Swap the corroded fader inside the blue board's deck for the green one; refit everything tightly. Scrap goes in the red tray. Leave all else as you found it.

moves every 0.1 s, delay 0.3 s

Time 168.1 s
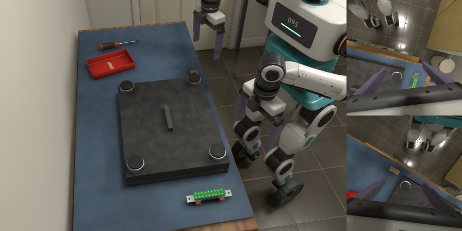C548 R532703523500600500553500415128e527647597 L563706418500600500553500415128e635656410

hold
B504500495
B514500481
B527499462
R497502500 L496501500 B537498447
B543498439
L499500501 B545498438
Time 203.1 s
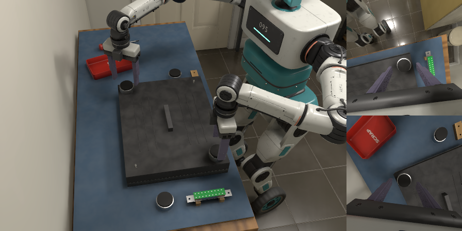C548 R452724499500600500593500464084e506653551 L537724418500600500508500400084e608667393

R500523500500501500464 L500523500500504500464e502506499
R500513500 L500514501e500501500
R500504500
hold
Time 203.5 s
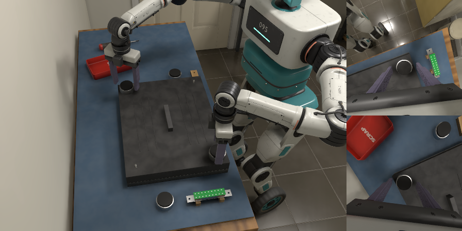C548 R452733499500600500592500461084e505658552 L537733418500600500494500400084e608670393

hold
hold
R501500500
hold
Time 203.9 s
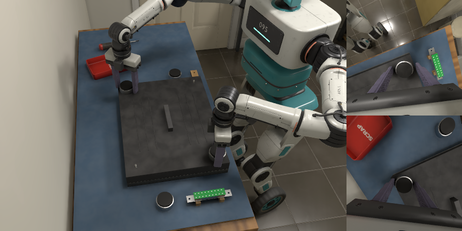C548 R452736499500600500592500460057e505658552 L537736418500600500494500400059e608670393

R501500500500496500500 L500500500500496500500
R501500500500475500500 L500500500500475500500
R501500500500452500500 L500500500500452500500
R501500500500442500500 L500500500500442500500
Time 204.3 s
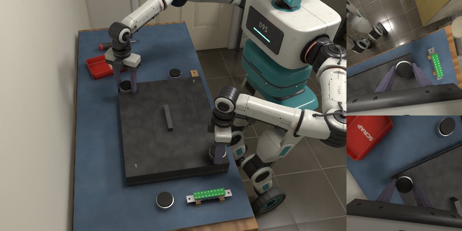C548 R452736499500600500593500462057e505658552 L537736418500600500496500400057e608670393

R500500500500440500500 L500500500500441500500
R500500500500440500500 L500500500500440500500e501496500
R500500500500440500500 L500500500500440500500
R500500500500440500500 L500500500500440500500
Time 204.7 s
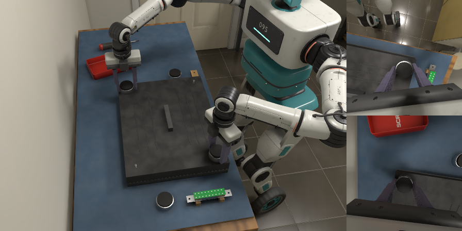C548 R452736499500600500592500539057e504659553 L537736418500600500568500426057e608671393

R500500500500440500500 L500500500500440500500
R500500500500440500500 L500500500500440500500
R500500500500440500500e499500499 L500500500500440500500
R499500500500440500500 L500500500500440500500
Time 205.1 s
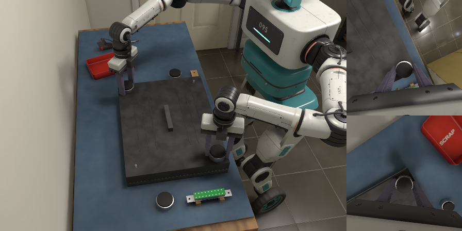C548 R452736499500600500527500596057e503661554 L537736418500600500600500507057e608670393

R499500499500440500500 L500500500500440500500
R500500499500441500500 L500500500500440500500e501496500
R500500499500441500500 L500500500500440500500
R500500499500440500500 L500500500500440500500
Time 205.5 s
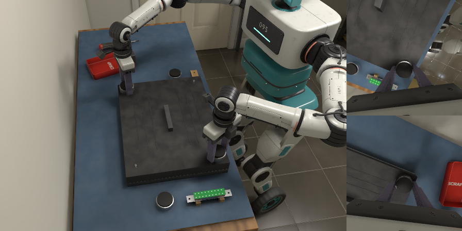C548 R452735500500600500441500581057e503662555 L537736418500600500556500583057e608670393

R500500499500440500500 L500500500500440500500
R500500499500440500500 L500500500500440500500
R500500499500440500500 L500500500500440500500
R500500499500440500500 L500500500500440500500e500497500
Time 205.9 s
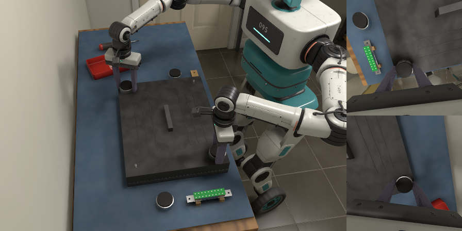C548 R452735500500600500400500505057e503663555 L537736418500600500471500596057e608669393

R501500499500440500500 L500500500500441500500
R501500499500440500500 L500500500500441500500
R501500499500440500500 L500500500500440500500
R501500499500440500500 L500500500500440500500e501497500
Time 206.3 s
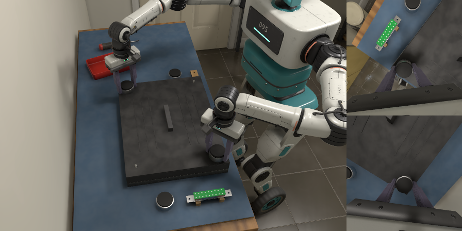C548 R452735500500600500434500425057e503664555 L537736418500600500407500537057e608668393

R501500499500442500510 L500500500500442500510
R501500499500453500506 L500500500500454500506
R501500500500472499500 L500500500500472500500
R501500500500508499500 L500500500500508500500
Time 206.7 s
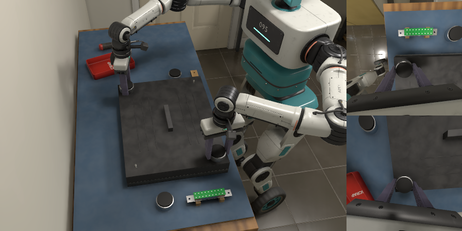C548 R452735499500600500516500401057e503665555 L537735418500600500412500452057e608668393

R501500500500542500500e500495499 L500499500500542500500
R500500500500557500500 L500499500500557500500
R500500500500560500500 L500500500500560500500
R500500500500560500500 L500501500500560500500e500500500
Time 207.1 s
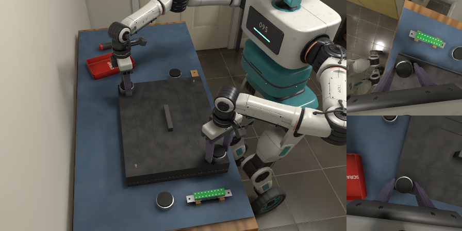C548 R452735499500600500510500401063e503665555 L537735418500600500410500457067e608668393

R500500500500560500500 L500501500500560500500
R500500500500560500500 L500500500500560501500
R500500500500560500500 L501500500500559500500
R500499500500560500500 L500499500500559500500e501498500
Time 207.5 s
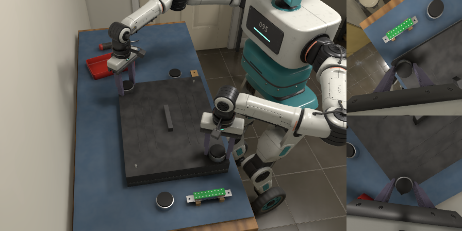C548 R452735499500600500429500430063e503664555 L537735418500600500410500544063e608668393

R500500500500560500500 L500500500500560500500
R500500500500559500500 L500500500500560500500
R500500500500559500500e501493499 L500500500500560500500
R500500500500560500500 L500500500500560500500
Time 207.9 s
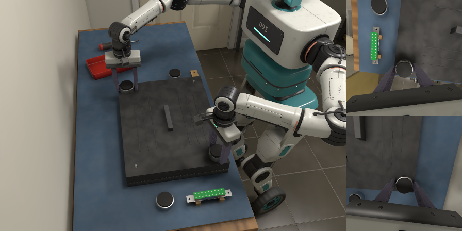C548 R452735499500600500401500512063e503663554 L537735418500600500478500597063e608669393

R500500500500560500500 L500500500500560500500
R500500500500560500500 L500500500500560500500
R499500500500560500500 L500500500500559500500e500500500
R500500500500560500500 L500500500500559500500
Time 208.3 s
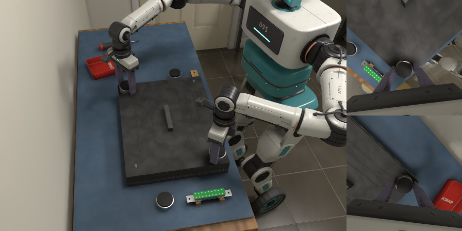C548 R452735499500600500447500585063e503661554 L537735418500600500562500578063e608669393

R500500500501560500500 L500500500500560500500
R500500500501560500500 L500500499500560500500
R500500500500560500500 L500500499500560500500e500499500
R500500500500559500500 L500500500500560500500
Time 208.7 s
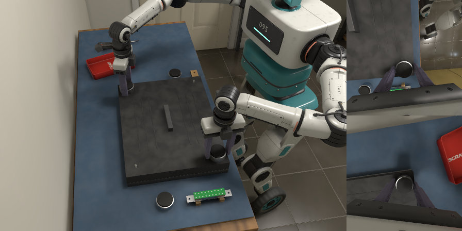C548 R452735499500600500534500594063e504660553 L537735418500600500600500500063e608670393

R500500500500559500500 L500500501500560500500
R500500500500560500500 L500500500499560500500
R501499500500558500491 L500500500499557500491
R500500500500546500500 L500500500500546500500e498498501
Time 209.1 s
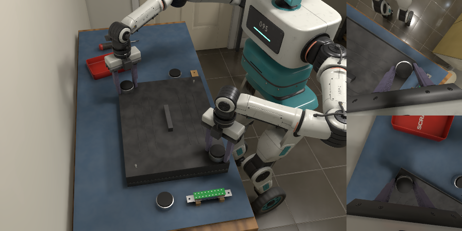C548 R452736499500600500595500533063e504659553 L537735418500600500562501422063e608670393

R500500500500532500500 L500500500500532500500
R500500500500517499500 L500500500500517500500
hold
R501500500500500500496
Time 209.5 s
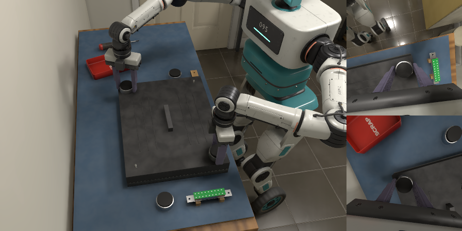C548 R452735499500600500594500465057e504659553 L537735418500600500499500400057e608670393

L500500500500500500495
hold
hold
R501500500500475500500 L500500500500475500500
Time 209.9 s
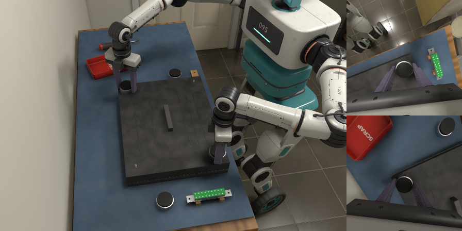C548 R452735499500600500592500460057e504659552 L537735418500600500493500400057e608670393

R501500500500450500500 L500500500500450500500
R500500500500440500500e499501500 L500500500500440500500
R500500500500440500500 L500500500500440500500
R500500500500440500500 L500500500500440500500
R500500500500440500500 L500500500500440500500e501496500
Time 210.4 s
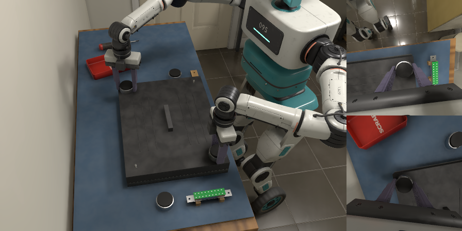C548 R452735499500600500600500506057e504659553 L537735418500600500540500408057e608670393

R500500500500440500500 L500500500500440500500
R500500500500440500500 L500500500500440500500
R500500500500440500500 L500500500500440500500
R500500500500440500500 L500500500501440500500
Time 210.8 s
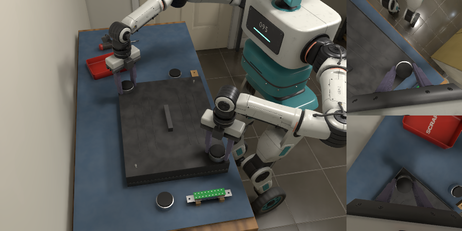C548 R452735499500600500557500582057e504660554 L537735418500600500597500474057e608669393

R500500500500440500500 L500500500501440500500
R500500499500440500500 L500500500500440500500e500498500
R500500499500440500500 L501500500500440500500
R500500499500440500500 L501500500500440500500
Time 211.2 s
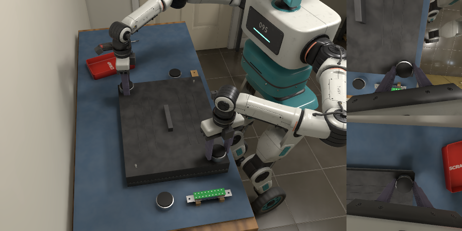C548 R452735500500600500471500596057e503662555 L537735418500600500581500559057e608670393

R500500499500440500500 L501500500500441500500e501496500
R500500499500440500500 L501500500500441500500
R500500499500440500500 L501500500500440500500
R500500499500440500500e500500498 L501500500500440500500
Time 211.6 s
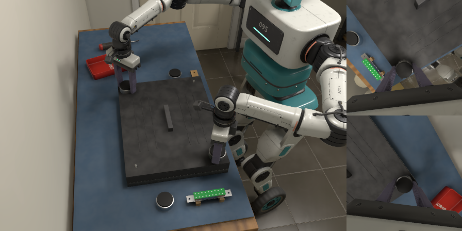C548 R452735500500600500407500537057e503663555 L537735418500600500504500600057e608669393

R500500499500440500500 L501500500500440500500
R501500499500440500500 L501500500500440500500
R501500499500441500500 L500500500500440500500
R501500499500440499500 L500500500500440500500e501496500
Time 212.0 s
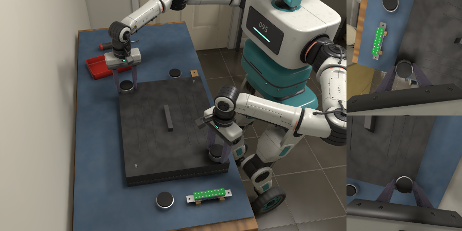C548 R452735500500600500413500451057e503664555 L537735418500600500425500566057e608668393

R501500499500440499500 L500500500500440500500
R501500499500442500510 L500500500500442500510
R501500499500454500506 L500500500500454501505
R501500499500472500500 L500500500500472501500
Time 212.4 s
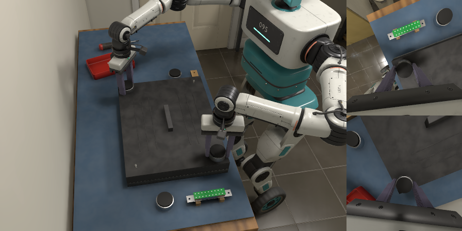C548 R452735500500600500484500401057e503665555 L537735418500600500402500482057e608667393

R500500500500508500500 L500500500500508500500
R500500501500542500500 L500500500500542500500
R500500501500557500500 L500500500500557500500
R500500500500560500500e501495499 L500500500500560500500e501498499
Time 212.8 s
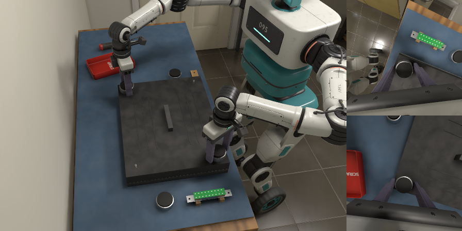C548 R452735499500600500537500407063e503665555 L537735418500600500425500434067e608668393

R500500500500560500500 L500500500500560500500
R500500500500560500500 L500500500500560500500
R500500500500560500500 L500500500500560500500
R500500500500560500500 L500500500500560500500
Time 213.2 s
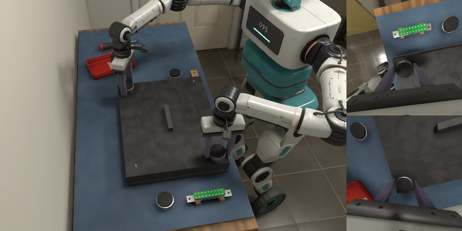C548 R452735499500600500456500410063e503664555 L537735418500600500401500511062e608668393

R500500500500560500500 L500500500500560500500
R500500500500560500500 L500500500500560501500e501497500
R499500500500560500500 L500500500500560500500
R500500500500559500500 L500499500500560500500
